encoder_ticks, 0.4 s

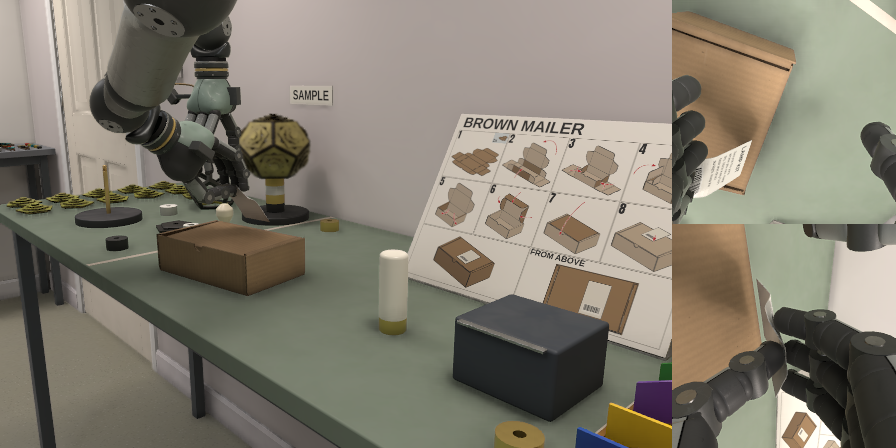R joints 64 11 -105 97 -9 -66 100, 558 145 156, 75 32 -58, 53 24 81, 0, tips 0 -8 144, 23 3 145, 0 6 147, -23 3 145. L joints 98 39 -118 88 -67 7 -2, 575 274 180, 0 -1 -100, 78 63 0, 100, tips 0 59 145, 23 -58 147, 0 -58 146, -23 -58 146. Torso joints 872. Base. Camera 245 -793 322, 46 86 -23, 88 -48 0
2777,2171,855,3155,1949,1302,3186,0,0,-8,144,23,3,145,0,6,147,-23,3,145,3167,2493,710,3047,1283,2130,2022,100,0,59,145,23,-58,147,0,-58,146,-23,-58,146,872,0,0,2048

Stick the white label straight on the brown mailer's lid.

2777,2162,842,3142,1965,1308,3184,0,0,-5,142,23,4,146,0,0,144,-23,3,145,3167,2493,710,3047,1283,2130,2022,100,0,59,145,23,-58,146,0,-58,146,-23,-58,146,872,0,0,2048
